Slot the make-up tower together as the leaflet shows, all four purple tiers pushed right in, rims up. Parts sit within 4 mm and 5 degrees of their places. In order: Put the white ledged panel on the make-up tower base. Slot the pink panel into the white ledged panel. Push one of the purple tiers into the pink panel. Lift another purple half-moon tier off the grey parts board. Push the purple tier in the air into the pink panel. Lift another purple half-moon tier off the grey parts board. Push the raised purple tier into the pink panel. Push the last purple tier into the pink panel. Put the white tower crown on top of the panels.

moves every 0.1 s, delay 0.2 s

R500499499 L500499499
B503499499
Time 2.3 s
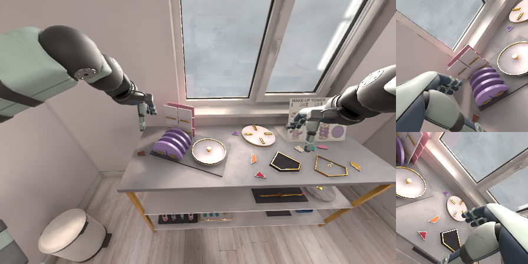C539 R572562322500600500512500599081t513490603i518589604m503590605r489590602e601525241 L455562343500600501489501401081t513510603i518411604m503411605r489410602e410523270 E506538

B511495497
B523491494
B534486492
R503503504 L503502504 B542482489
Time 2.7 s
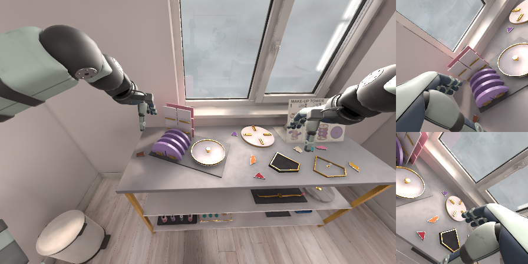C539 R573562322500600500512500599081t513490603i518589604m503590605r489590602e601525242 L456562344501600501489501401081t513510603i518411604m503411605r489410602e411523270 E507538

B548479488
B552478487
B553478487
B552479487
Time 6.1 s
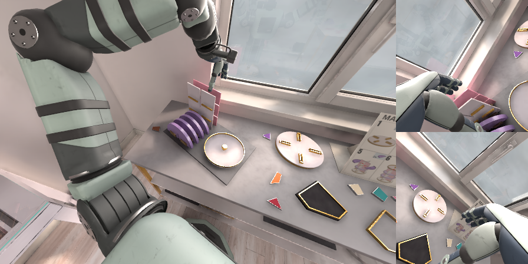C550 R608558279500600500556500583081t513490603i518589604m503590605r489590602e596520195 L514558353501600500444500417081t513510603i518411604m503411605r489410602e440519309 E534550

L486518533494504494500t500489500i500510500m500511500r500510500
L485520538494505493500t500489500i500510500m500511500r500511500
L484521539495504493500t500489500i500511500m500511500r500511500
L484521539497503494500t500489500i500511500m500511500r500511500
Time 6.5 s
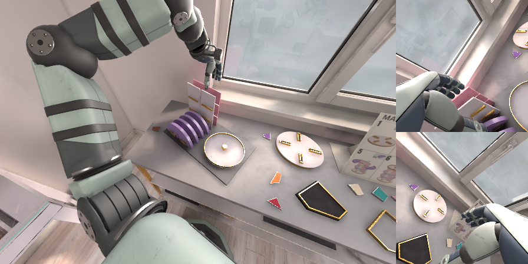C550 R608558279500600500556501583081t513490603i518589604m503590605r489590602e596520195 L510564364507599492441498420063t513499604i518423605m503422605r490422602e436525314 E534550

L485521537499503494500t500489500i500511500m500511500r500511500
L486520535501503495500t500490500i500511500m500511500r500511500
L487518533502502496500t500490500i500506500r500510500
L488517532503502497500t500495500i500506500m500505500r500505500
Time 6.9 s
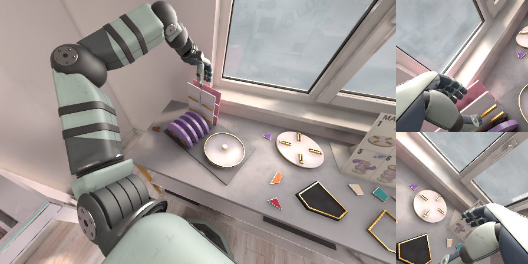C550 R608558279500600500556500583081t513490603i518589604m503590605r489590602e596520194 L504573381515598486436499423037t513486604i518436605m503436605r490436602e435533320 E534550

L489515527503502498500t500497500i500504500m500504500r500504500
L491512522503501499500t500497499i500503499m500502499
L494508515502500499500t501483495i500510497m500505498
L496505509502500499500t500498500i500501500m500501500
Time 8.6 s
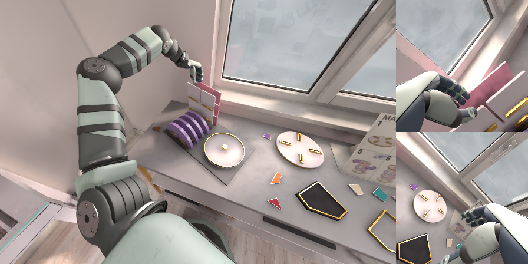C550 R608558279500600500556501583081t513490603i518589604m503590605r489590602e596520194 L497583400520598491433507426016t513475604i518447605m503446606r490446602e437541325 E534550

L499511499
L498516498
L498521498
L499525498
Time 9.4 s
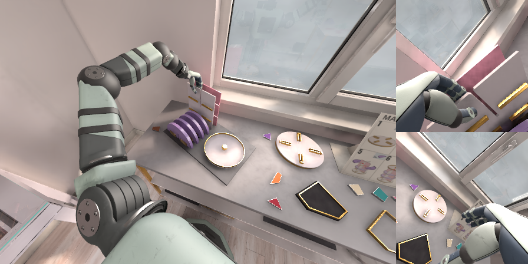C550 R608558279500600500556501583081t513490603i518589604m503590605r489590602e596520194 L496596399520598491433507426016t513475604i518447605m503446606r490446602e433547327 E534550

L500512498e498511503
L499507498e500506502
L500503499
L500501499
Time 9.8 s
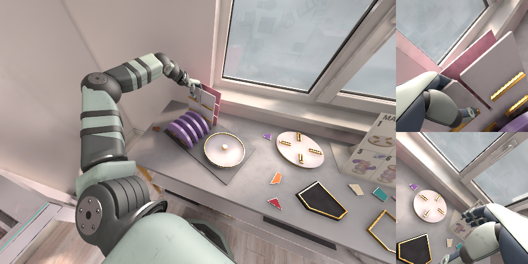C550 R608558279500600500556501583081t513490603i518589604m503590605r489590602e596520194 L496605399520598491433507426016t513475604i518447605m503446606r490446602e432551328 E534550

hold
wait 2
Lt500494500i500503500m500502500r500501500
Lt501489498i500507498
Lt501489498i500507498
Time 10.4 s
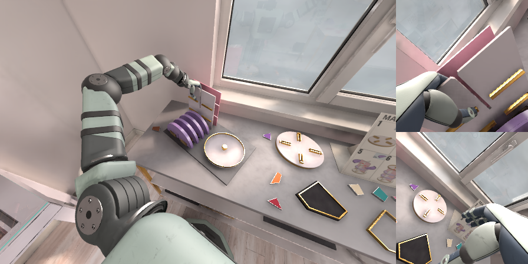C550 R608558279500600500556500583081t513490603i518589604m503590605r489590602e596520194 L496606399520598491433507426016t513475604i518447605m503446606r490446602e431552328 E534550

Lt501488497i500507498
Lt501489497i500507498
Lt501487496
Lt501485494i500507497
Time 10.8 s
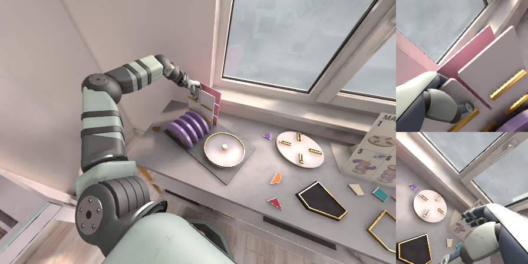C550 R608558279500600500556501583081t513490603i518589604m503590605r489590602e596520194 L496606399520598491433507426003t513466603i518452604m503448606r490447602e431552328 E534550

Lt501484493
Lt501483492
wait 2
L501495498
L500491498
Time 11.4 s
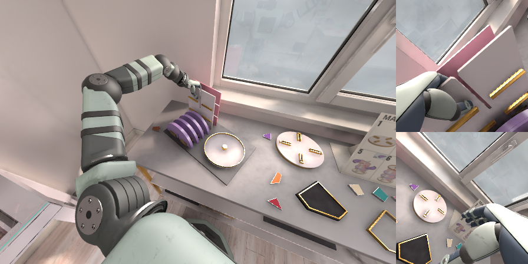C550 R608558279500600500556501583081t513490603i518589604m503590605r489590602e596520194 L495606399519598491433507426001t514462603i519450605m503448606r490447602e432552328 E534550

L500484499
L500479499
L500475498
L500477498
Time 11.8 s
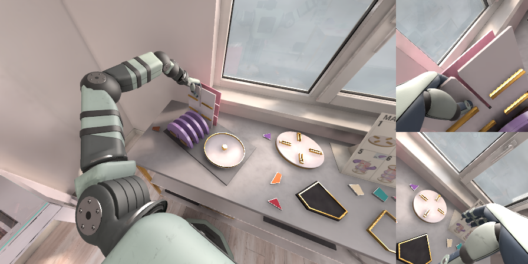C550 R608558279500600500556501583081t513490603i518589604m503590605r489590602e596520194 L495602399520598491433507426001t514462603i519450605m503448606r490447602e432550327 E534550

L500481498
L500488498
L500493499500500499500
hold
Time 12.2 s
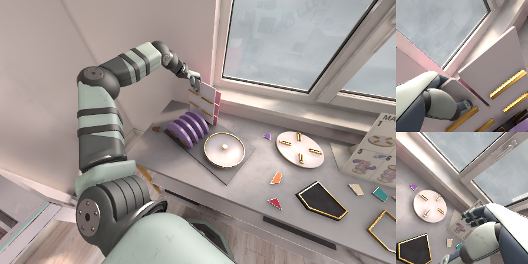C550 R608558279500600500556501583081t513490603i518589604m503590605r489590602e596520194 L495594399520598491433507426001t513462603i519450605m503447606r490447602e433546326 E534550

hold
hold
L501493497
L503486496
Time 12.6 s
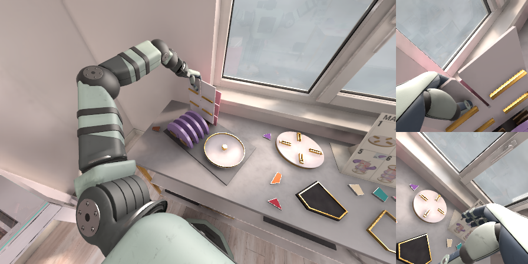C550 R608558279500600500556501583081t513490603i518589604m503590605r489590602e596520194 L496593399520598491433507426001t513462603i519450605m503447606r490447602e433546326 E534550

L505476494
L507469492
L507464488
L505463483
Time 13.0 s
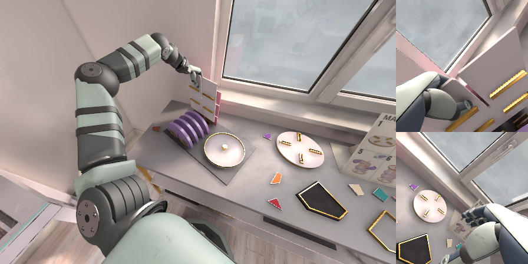C550 R608558279500600500556501583081t513490603i518589604m503590605r489590602e596520194 L497587398520598491433507426001t513462603i519450605m503447606r490447602e434544325 E534550

L498468476
L492475469
L485482463500500500500
L482488459e467506487
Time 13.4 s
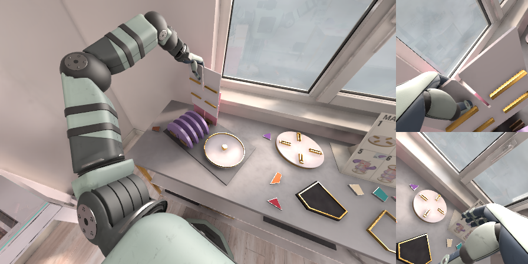C550 R608558279500600500556501583081t513490603i518589604m503590605r489590602e596520194 L498573390520598491433507426001t513462603i519450605m503447606r490446602e433537322 E534550

L480493459
L481496461
L484500466
L486502473
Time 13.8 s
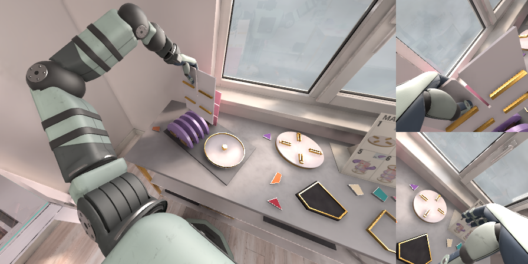C550 R608558279500600500556501583081t513490603i518589604m503590605r489590602e596520194 L491570374521597492434508426001t513462603i519450605m503447606r490446602e420539315 E534550

L490502481
L494501488
L497500493
hold
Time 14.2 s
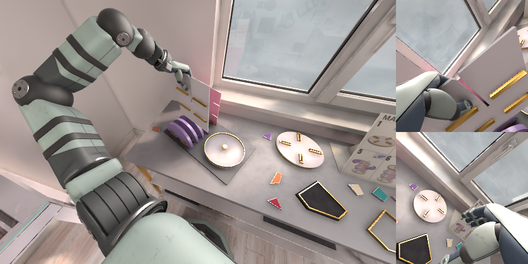C550 R608558279500600500556501583081t513490603i518589604m503590605r489590602e596520195 L486571364521597491433508426001t513462603i519450605m503447606r490446602e411544312 E534550

hold
hold
B501497495
B505487482
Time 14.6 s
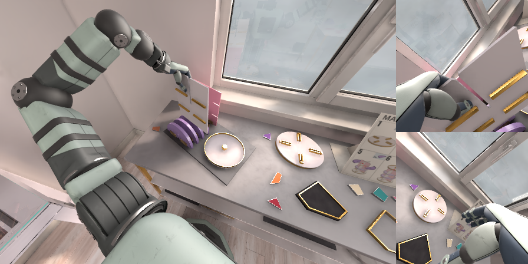C550 R608558279500600500556501583081t513490603i518589604m503590605r489590602e596520195 L485571363520597491433507426001t513462603i519450605m503447606r490446602e410545311 E534550

B510475463
B514464448
B515458440
B515459442
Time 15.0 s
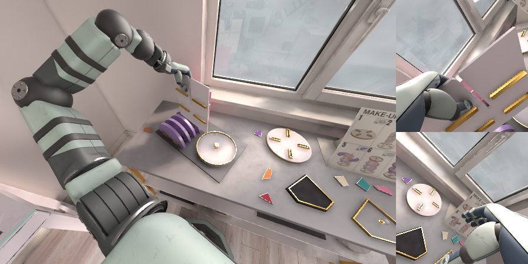C550 R609557279501600499556500583081t513490603i518589604m503590605r489590602e598520196 L487572363521597491433508426001t513462603i519450605m503447606r490446602e409545309 E534550

B513466450
B509477465
R491496500 B504489483
B505492487
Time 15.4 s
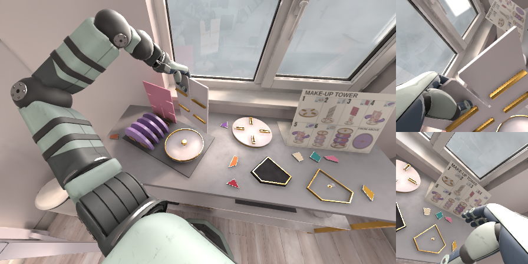C550 R608559279499600500556501583081t513490603i518589604m503590605r489590602e594520195 L485571363520598491433507426001t513462603i519450605m503447606r490446602e407545311 E534550

B511485474
B519473456
B524465444
L512497496501500502500 B526462439
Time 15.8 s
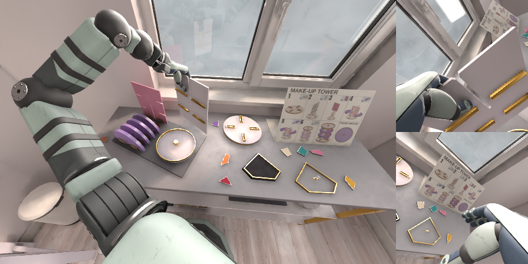C550 R609557279501600499556500583081t513490603i518589604m503590605r489590602e599520196 L486572363522597491433508426001t513462603i519450605m503447606r490446602e410545309 E534550

L503497497 B524465443
B519473456
B511484474
hold
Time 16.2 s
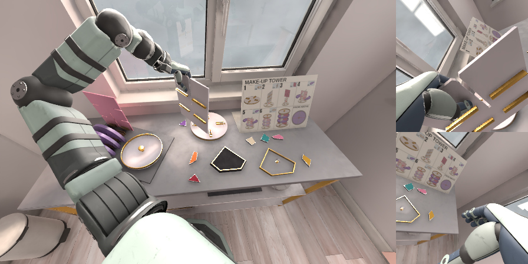C550 R608559279499600500556501583081t513490603i518589604m503590605r489590602e592520196 L485571363519598492433506426001t513462603i519449605m503447606r490446602e403544309 E534550

hold
hold
hold
hold
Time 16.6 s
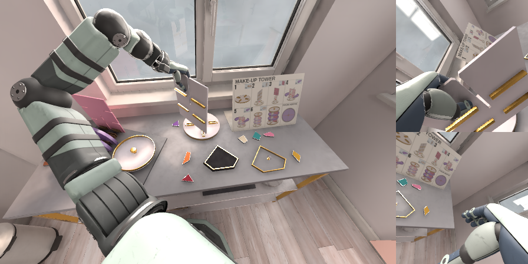C550 R608557279500600500556500583081t513490603i518589604m503590605r489590602e597520194 L485571363520598492433507426001t513462603i519450605m503447606r490446602e410545311 E534550

hold
hold
hold
hold
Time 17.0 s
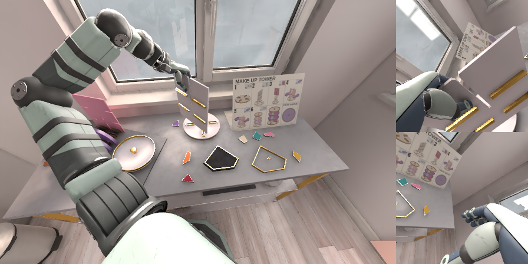C550 R608558279499600499556501583081t513490603i518589604m503590605r489590602e596520195 L485571363520598491433507426001t513462603i519449605m503447606r490446602e409545311 E534550

hold
L503502503500503500500
L506506508500506501500
L511512517500511501500
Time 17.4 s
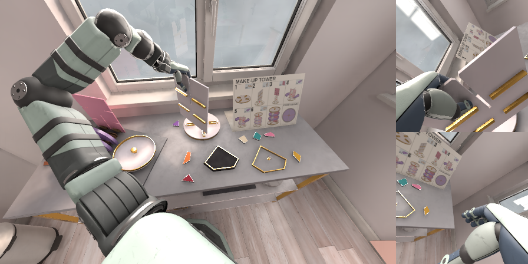C550 R608558279500600500556501583081t513490603i518589604m503590605r489590602e596520194 L486571363520598491433507426001t513462603i519450605m503447606r490446602e410545311 E534550

L515517524501516501500
L518522531501520501500
L521525534501522502500
L522526534501523502500
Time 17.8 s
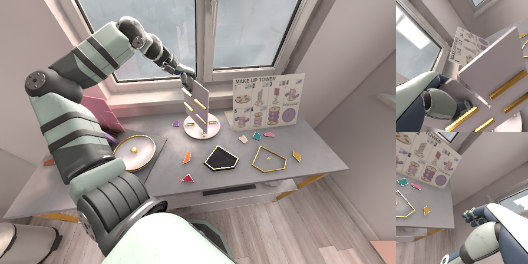C550 R608558279500600500556500583081t513490603i518589604m503590605r489590602e596520195 L490578372516598489420506440001t513462603i519450605m503447606r490446602e416543315 E534550

L521524532501522501500
L517520528501518501500
L513516523501515501500
L509510515501510500500
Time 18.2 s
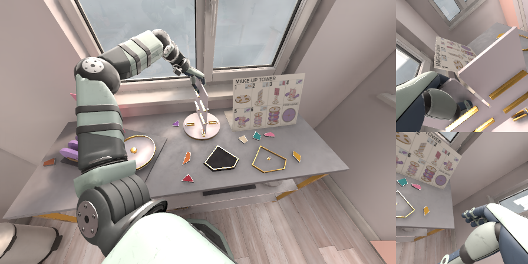C550 R608558279500600500556501583081t513490603i518589604m503590605r489590602e596520194 L498589387508599485405504469001t513462603i519449605m503447606r490446602e436541325 E534550

L506506509501506500500
L502501503500503500500
hold
hold
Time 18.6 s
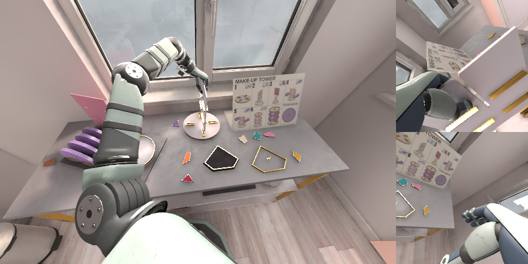C550 R608558279500600500556501583081t513490603i518589604m503590605r489590602e596520194 L502594393505599486401503483001t513462603i519449605m503447606r490446602e453545330 E534550

hold
L498499498501499500500
L496500498501498500500
L495502497
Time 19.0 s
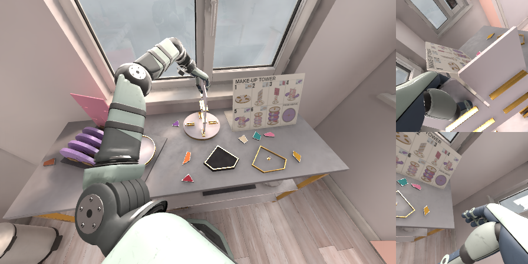C550 R608558279500600500556501583081t513490603i518589604m503590605r489590602e596520194 L502594393505599485401503483001t513462603i519449605m503447606r490446602e454546330 E534550

L495504497500498500500
L497505497
L499506498
L500506498
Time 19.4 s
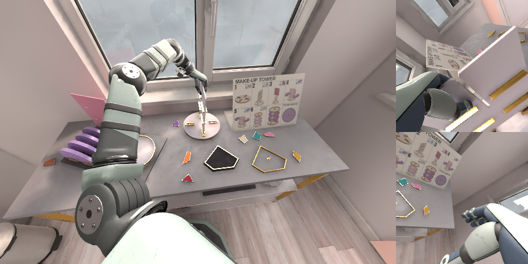C550 R608558279500600500556501583081t513490603i518589604m503590605r489590602e596520194 L500596393505599486402503481001t513462603i519449605m503447606r490446602e451546330 E534550

L500505498
L500503497
L500502496
L500501496
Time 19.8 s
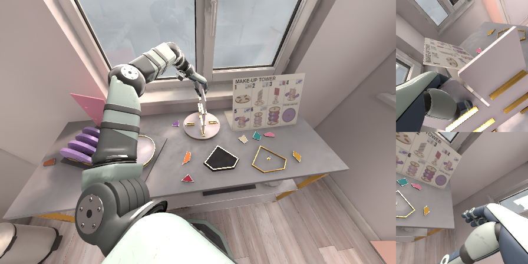C550 R608558279500600500556501583081t513490603i518589604m503590605r489590602e596520194 L500598393505599486402502480001t513462603i519449605m503447606r490446602e450547330 E534550

L500501497
L500502497
L500503498
L500502500499500500500
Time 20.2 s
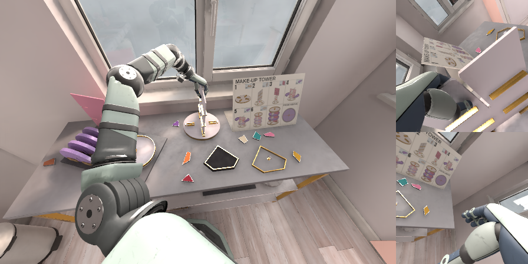C550 R608558279500600500556501583081t513490603i518589604m503590605r489590602e596520194 L500600392505599486402503480001t513462603i519449605m503447606r490446602e449547330 E534550

L500501502498500500500
L500502503497500500500
L499502503497500500500
L499501502
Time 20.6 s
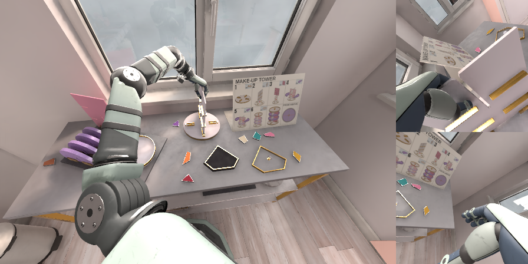C550 R608558279500600500556501583081t513490603i518589604m503590605r489590602e596520194 L500602393505599485402502481001t513462603i519449605m503447606r490446602e450548331 E534550

L499501501499500499500
L500501500499500500500
L500500499499500500500
hold
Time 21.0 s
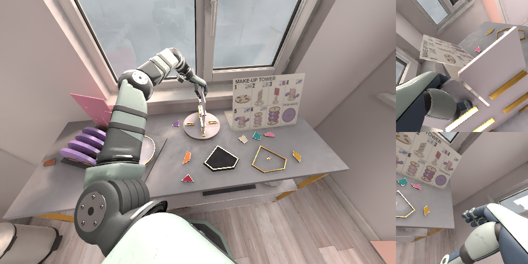C550 R608558279500600500556501583081t513490603i518589604m503590605r489590602e596520194 L500603395506598482402502480001t513462603i519450605m503447606r490446602e453551332 E534550

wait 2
L499500498t501498499i499505499
Lt501500500i500501500m500501500r500501500
Lt500501500i500499500m500499500r500499500
L500500498
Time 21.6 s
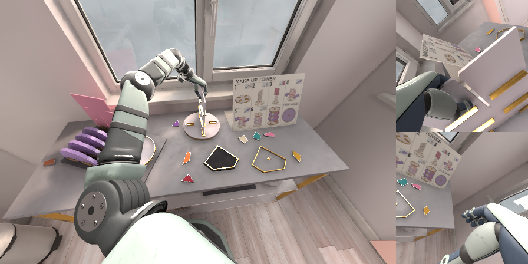C550 R608558279500600500556501583081t513490603i518589604m503590605r489590602e596520194 L500603395506598482402502481002t513463603i519449605m503447606r490446602e455552332 E534550

Li500498500m500498500r500498500
Lt500500499m500498500r500498500
Lt500505500i500495500m500495500r500495500
Lt500513501i500494500r500495500
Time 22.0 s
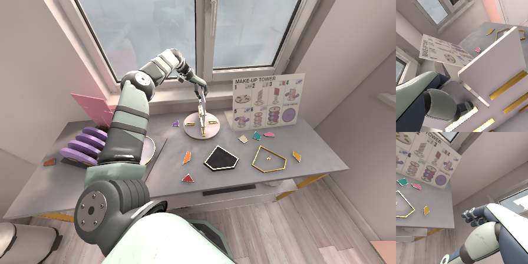C550 R608558279500600500556501583081t513490603i518589604m503590605r489590602e596520194 L500603395506598481402502481005t513464603i519448605m503446606r489445603e455552333 E534550

Lt500514501i499496500m500498499r500497500
Lt500509501m500501499r500500499
Li499501500r500502500
Lr500502500
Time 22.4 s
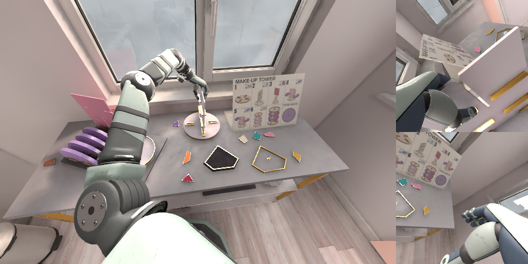C550 R608558279500600500556501583081t513490603i518589604m503590605r489590602e596520194 L500604395505598481402502481021t513476604i518442605m503442605r489440603e455552333 E534550

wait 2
L500496498
L500493498
L500487498
L499480498
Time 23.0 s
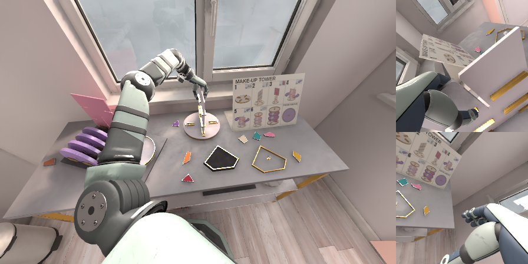C550 R608558279500600500556501583081t513490603i518589604m503590605r489590602e596520194 L500603395505598481402502481022t513478604i518443605m503443605r489443602e455552332 E534550

L498472498e512493498
L497467498501499500500
L492465499501495501500
L483467499502490501500
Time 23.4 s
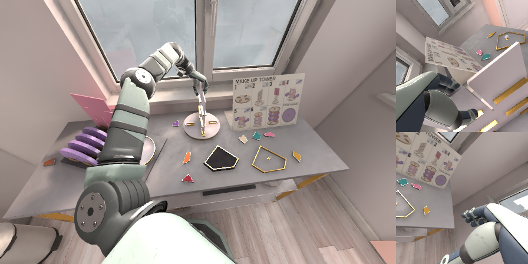C550 R608558279500600500556501583081t513490603i518589604m503590605r489590602e596520194 L500596395506598481402502481022t513478604i518443605m503443605r489443602e457549332 E534550

L471472500503485501500
L459479501503481501500
L451488503503481501500
L448496505502483500500
